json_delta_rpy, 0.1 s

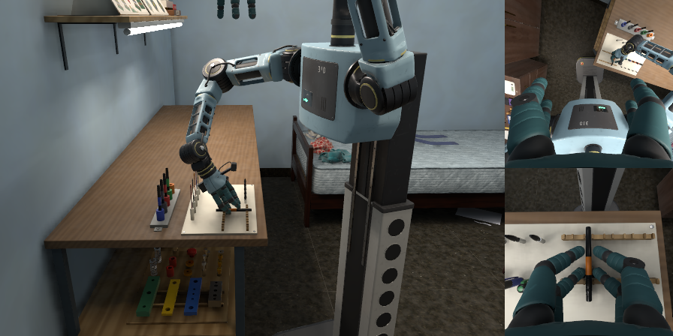R 305 -190 30, -51 16 -84, 30 95 0, 10, tips 19 -13 131, 19 13 131, -19 13 131, -19 -13 132. L 348 17 620, 0 0 -100, 0 -100 0, 112, tips 19 66 131, 19 -66 131, -19 -66 131, -19 66 131. Base. Camera 635 983 614, -30 -89 -35, -95 32 0

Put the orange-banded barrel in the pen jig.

{"right": {"grip": 0.02, "thumb": {"thumb_x": 0.0, "thumb_y": 2.0, "thumb_z": 0.0}, "index": {"index_x": 0.0, "index_y": -1.7, "index_z": 0.0}, "middle": {"middle_x": 0.0, "middle_y": 0.9, "middle_z": 0.1}}}
